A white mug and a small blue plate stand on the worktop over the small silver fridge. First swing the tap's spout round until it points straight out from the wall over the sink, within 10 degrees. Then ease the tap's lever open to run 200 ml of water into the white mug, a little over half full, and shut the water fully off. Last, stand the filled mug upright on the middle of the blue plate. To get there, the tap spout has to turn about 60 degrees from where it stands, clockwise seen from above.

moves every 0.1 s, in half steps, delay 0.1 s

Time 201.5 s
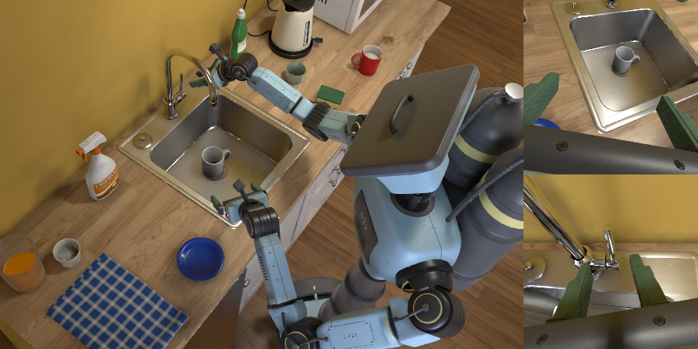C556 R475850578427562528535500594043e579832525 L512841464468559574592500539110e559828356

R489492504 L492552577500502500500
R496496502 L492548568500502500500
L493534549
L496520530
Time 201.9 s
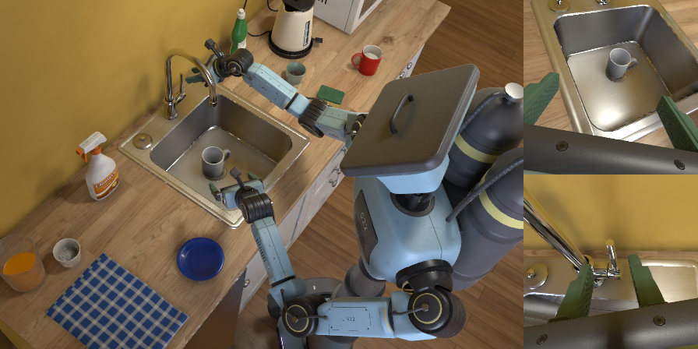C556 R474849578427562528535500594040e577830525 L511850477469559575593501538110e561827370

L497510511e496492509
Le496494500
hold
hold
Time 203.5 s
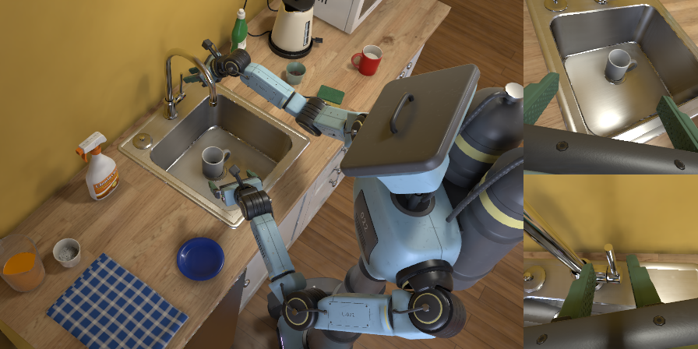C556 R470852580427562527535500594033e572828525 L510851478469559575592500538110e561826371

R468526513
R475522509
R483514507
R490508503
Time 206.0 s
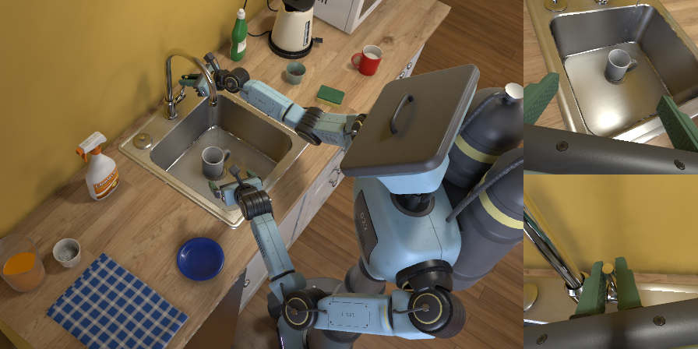C556 R467857580414539534535495594013e577835520 L511851478469559575593500538110e561826371

hold
hold
L500500500
hold
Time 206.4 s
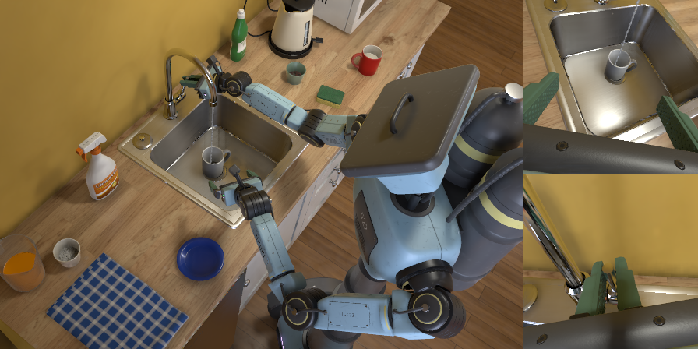C556 R467857580414537534535495594013e577835520 L510851478469559575593500538110e561826371

hold
hold
hold
hold
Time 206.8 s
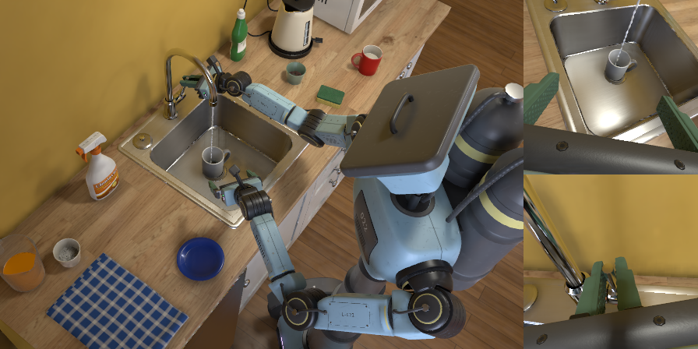C556 R467857580414537534535495594013e577835520 L510851478469559575593500538110e561826371

hold
hold
hold
hold
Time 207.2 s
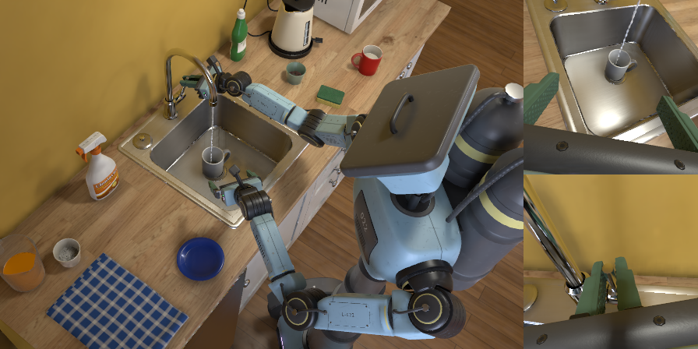C556 R467857580414537534535495594013e577835520 L510851478469559575593500538110e561826371

hold
hold
hold
hold
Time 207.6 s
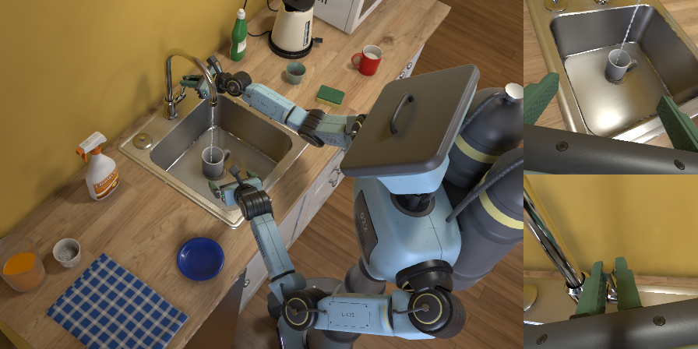C556 R467857580414537534535495594013e577835520 L510851478469559575593500538110e561826371

hold
hold
hold
hold
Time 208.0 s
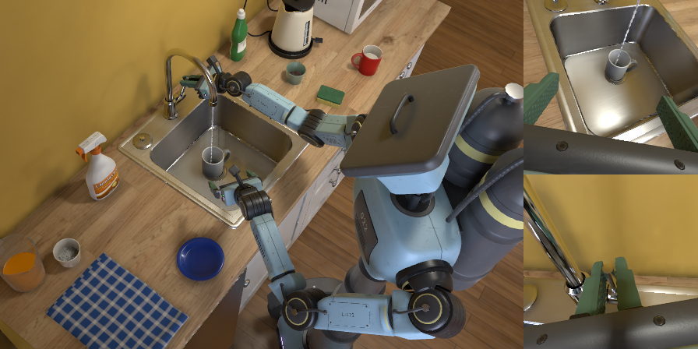C556 R467857580414537534535495594013e577835520 L510851478469559575593500538110e561826371

hold
hold
hold
hold
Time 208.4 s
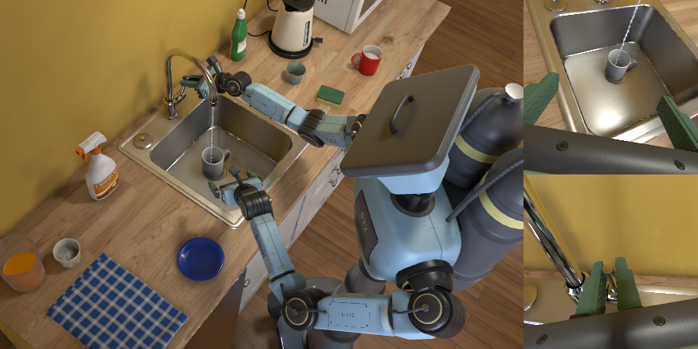C556 R467857580414537534535495594013e577835520 L510851478469559575593500538110e560826371

hold
hold
hold
hold
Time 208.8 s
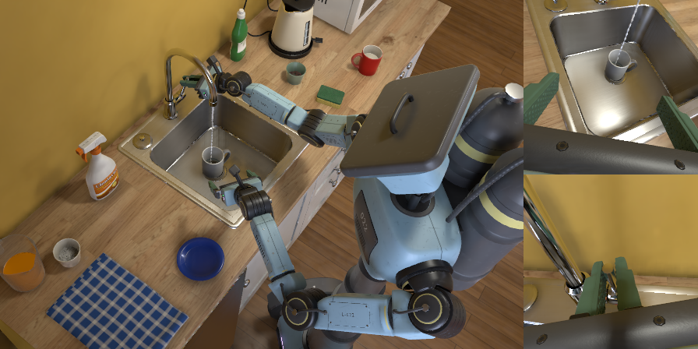C556 R467857580414537534535495594013e577835520 L510851478469559575593500538110e560826371

hold
hold
hold
hold
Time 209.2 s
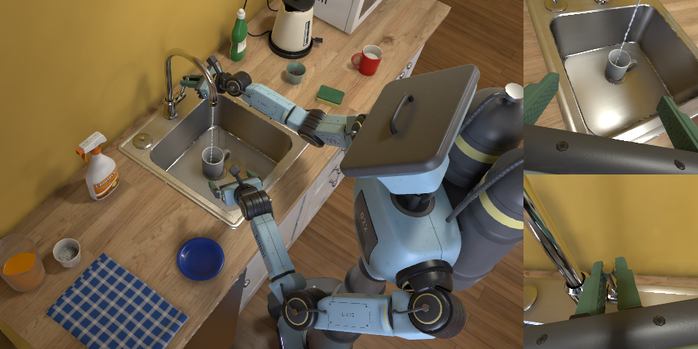C556 R467857580414537534535495594013e577835520 L510851478469559575593500538110e561826371

hold
hold
hold
hold
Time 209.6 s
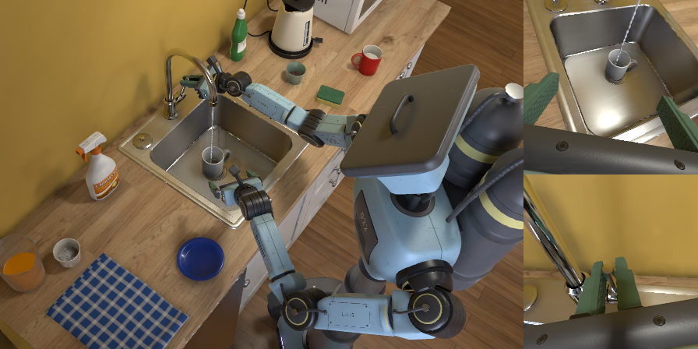C556 R467857580414537534535495594012e577835520 L510851478469559575593500538110e560826371

hold
hold
hold
hold
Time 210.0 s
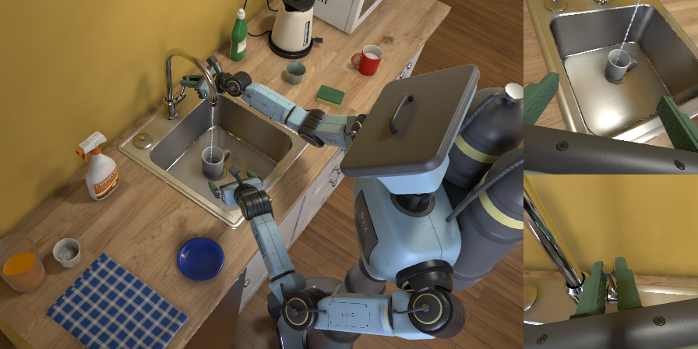C556 R467857580414537534535495594012e577835520 L510851478469559575593500538110e560826371

hold
hold
hold
hold
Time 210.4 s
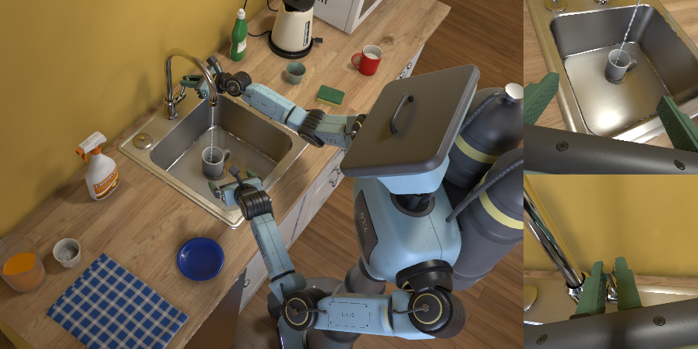C556 R467857580414537534535495594012e577835520 L510851478469559575593500538110e560826371

hold
hold
hold
hold
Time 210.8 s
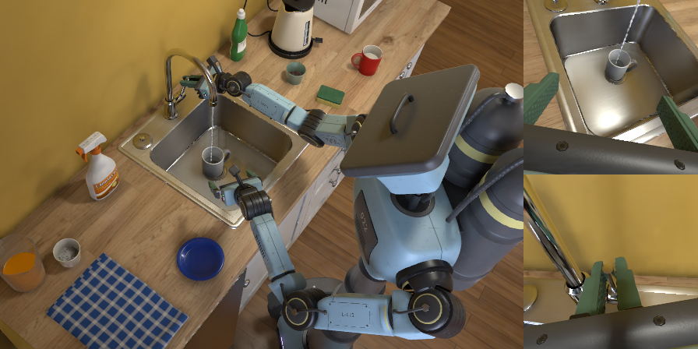C556 R467857580414537534535495594012e577835520 L510851478469559575593500538110e560826371

hold
hold
hold
hold
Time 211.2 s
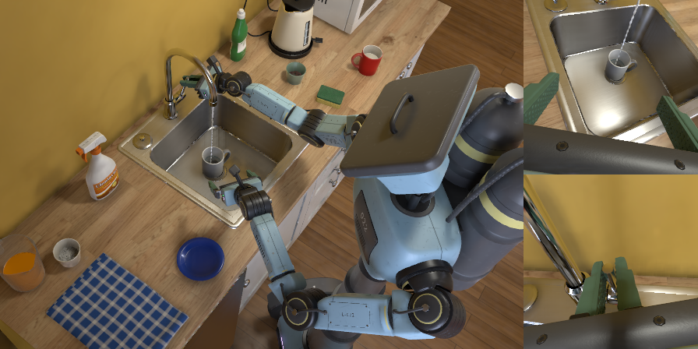C556 R467857580414537534535495594012e577835520 L510851478469559575593500538110e560826371

hold
hold
hold
hold
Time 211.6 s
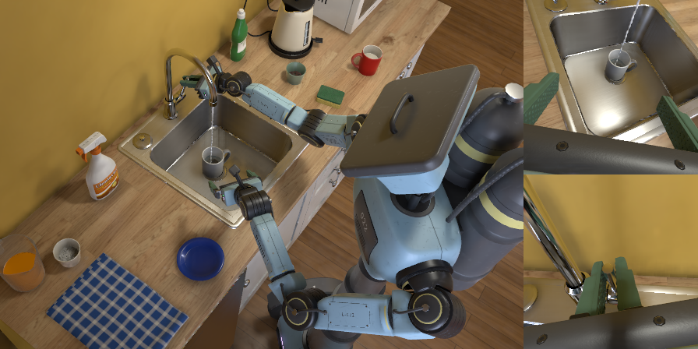C556 R467857580414537534535495594012e577835520 L510851478469559575593500538110e560826371

hold
hold
hold
hold
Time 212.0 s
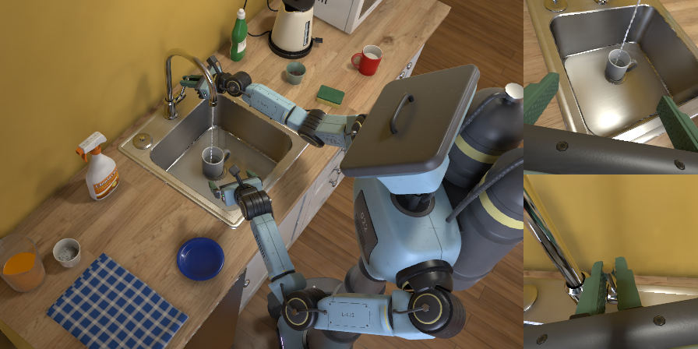C556 R467857580414537534535495594012e577835520 L510851478469559575593500538110e560826371

hold
hold
hold
R499502507504502495500
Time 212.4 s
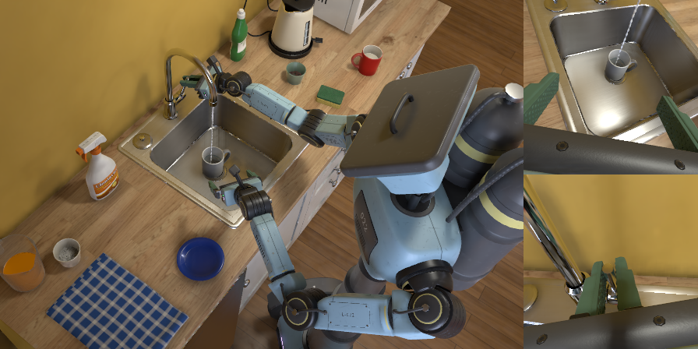C556 R467857580414537534535495594012e577835520 L510851478469559575593500538110e560826371

R494500510499502489500
R489500513492502481500
R485502515488502474500
R485502515488500474500
